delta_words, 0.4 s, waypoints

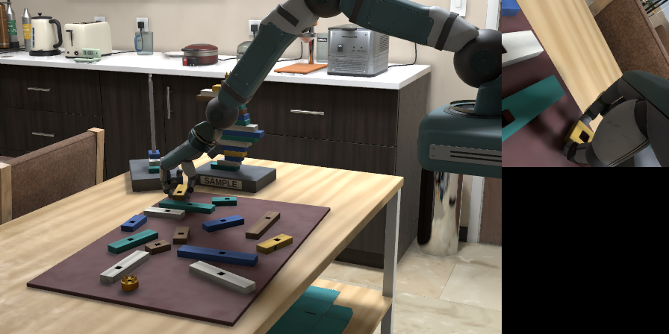R -180 502 1539, 1 98 18, -99 -1 12, 14, tips 15 27 124, 15 67 125, 6 44 66. Base. Camera 526, 0 27 96, 100 1 0

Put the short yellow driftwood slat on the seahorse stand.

R right 4 down 2 near 3 tipaway 28 ccw 27 tipleft 3 close 14t500508498i501492498m500501498 B500500500
